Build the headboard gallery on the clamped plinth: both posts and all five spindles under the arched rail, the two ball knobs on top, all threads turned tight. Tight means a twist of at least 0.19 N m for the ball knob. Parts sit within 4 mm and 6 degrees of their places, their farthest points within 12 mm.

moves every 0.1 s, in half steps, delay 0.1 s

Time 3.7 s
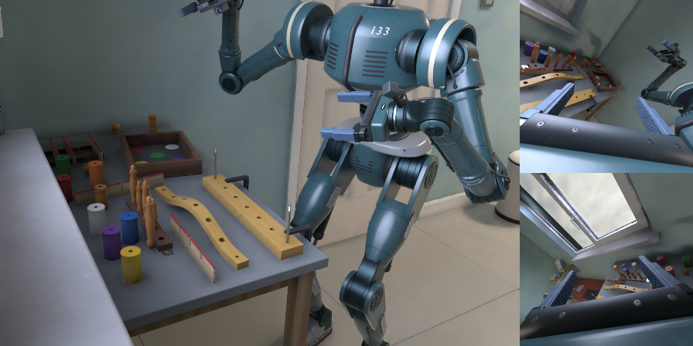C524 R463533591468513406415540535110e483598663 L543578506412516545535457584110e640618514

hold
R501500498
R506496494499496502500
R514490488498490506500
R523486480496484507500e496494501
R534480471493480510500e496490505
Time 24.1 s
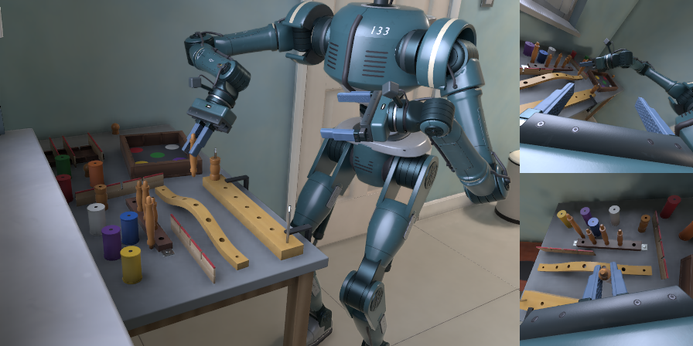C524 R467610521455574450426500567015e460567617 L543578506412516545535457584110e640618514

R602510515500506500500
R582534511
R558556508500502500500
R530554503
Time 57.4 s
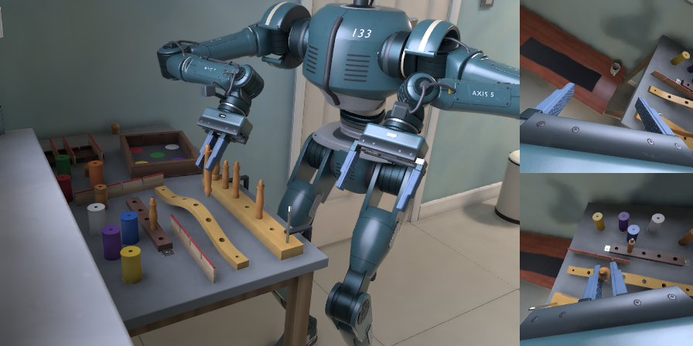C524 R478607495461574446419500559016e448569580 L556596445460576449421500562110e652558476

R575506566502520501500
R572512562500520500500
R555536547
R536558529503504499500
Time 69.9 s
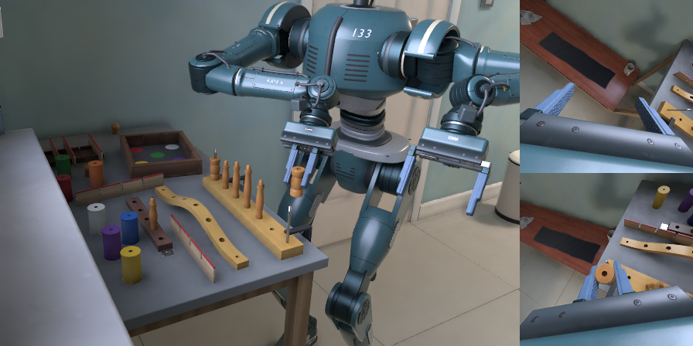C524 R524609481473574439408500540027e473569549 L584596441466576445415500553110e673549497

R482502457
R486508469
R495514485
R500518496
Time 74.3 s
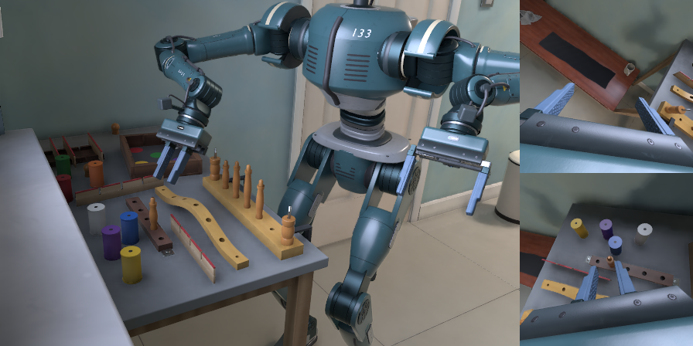C524 R453617493465577447417500555031e444567591 L584596441466576445415500553110e673549497

R493520491
R500508496
hold
hold
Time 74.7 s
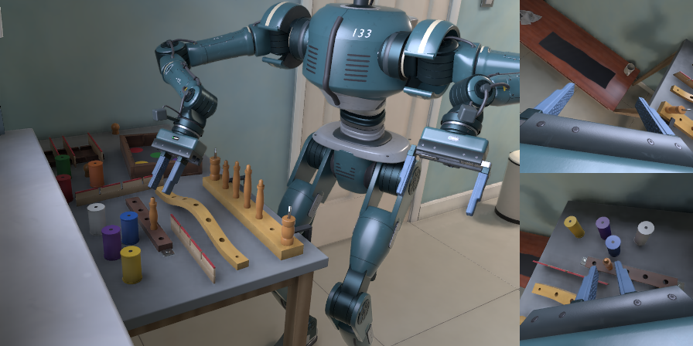C524 R452621492465577447417500555031e445569590 L584596441466576445415500553110e673549497

hold
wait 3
R495508496
R491520490
R488534480
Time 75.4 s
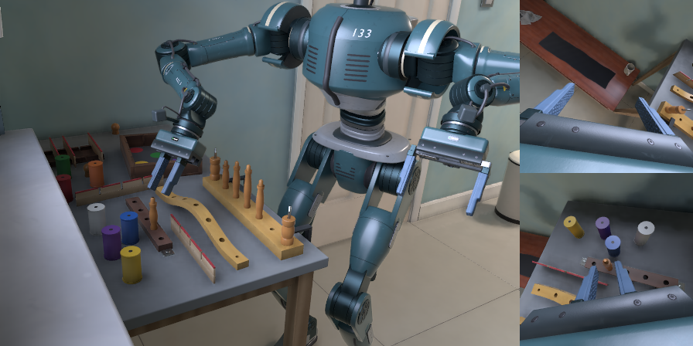C524 R451622491464577447417500555031e445570590 L584596441466576445415500553110e673549497

R484544475
R487542478
R489532485
R492524488
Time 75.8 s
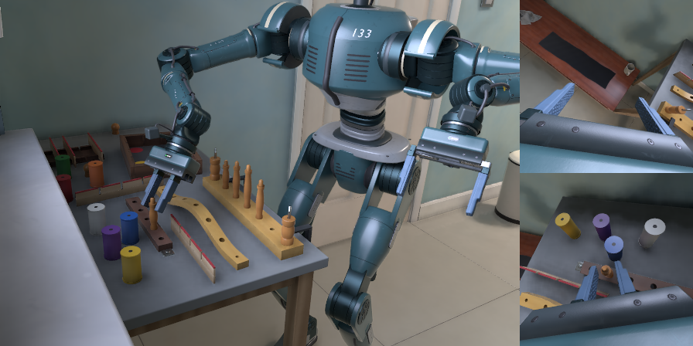C524 R448630486465577447417500555031e447573586 L584596441466577445415500553110e673549497

R495518492
R498510495
hold
hold
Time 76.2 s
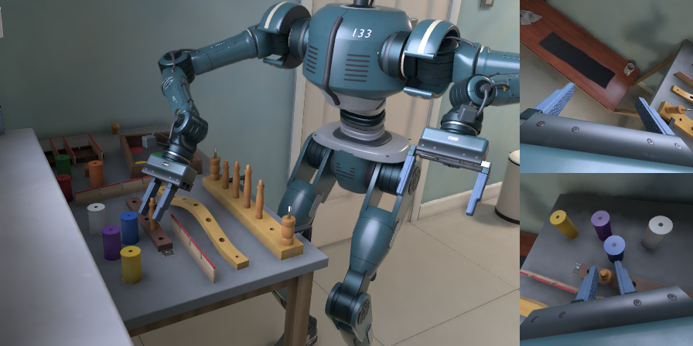C524 R447634485464577447417500555031e448575585 L584596441466576445415500553110e673549497

R500500500500500500469
hold
hold
hold
hold
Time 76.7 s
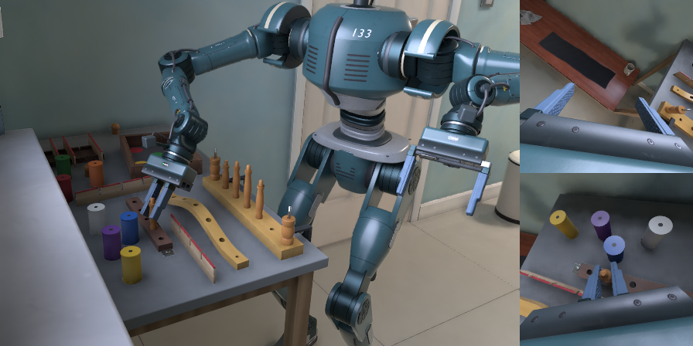C524 R447634485464577447417500555016e448575585 L584596441466576445415500553110e673549497

hold
R500498500
R500488500
R500474500
R504458501
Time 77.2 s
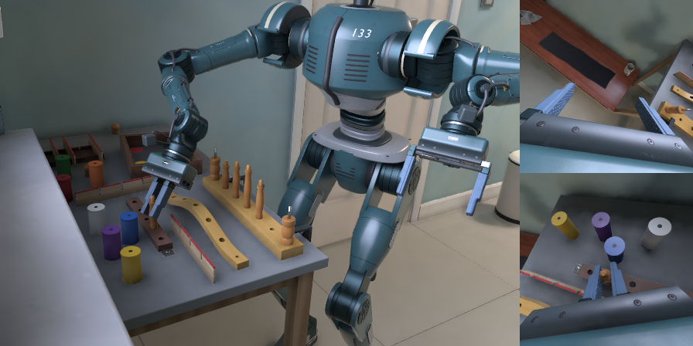C524 R447632485464577447417500555015e448575585 L584596441466576445415500553110e673549497

R511444500
R523430501
R540424501
R566444502500502500500
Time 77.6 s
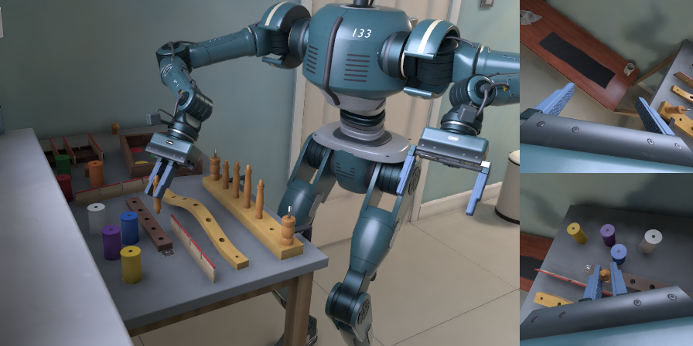C524 R451619485464577446417500555015e446570585 L584596441466576445415500553110e673549497

R587474502500504500500
R599494500500504500500
R603502501500504500500
R604506504
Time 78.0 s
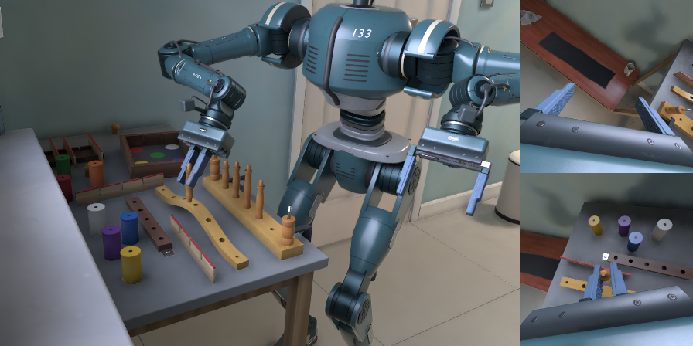C524 R470613485463577447418500557015e449568578 L584596441466577445415500553110e673549497

R602506503500504500500
R600504502
R603504501500502500500e547506439
R602506503500504500500
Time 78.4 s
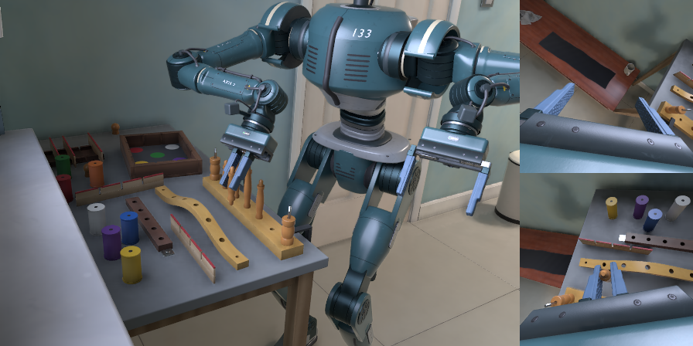C524 R492614486462576448419500559015e457571566 L584596441466577445415500553110e673549497

R597512504
R573534500501502498500
R545554500
R521552502500500500500
